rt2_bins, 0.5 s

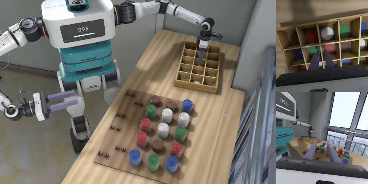R 398 -114 1040, -3 100 0, 100 3 0, 44. L 121 696 830, 0 0 -100, 83 -55 0, 22. Base. Camera 1249 -84 1935, -65 21 -73, 31 95 0

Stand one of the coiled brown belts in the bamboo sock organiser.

0 128 128 128 128 128 128 167 152 86 190 127 127 135 117 128 128 128
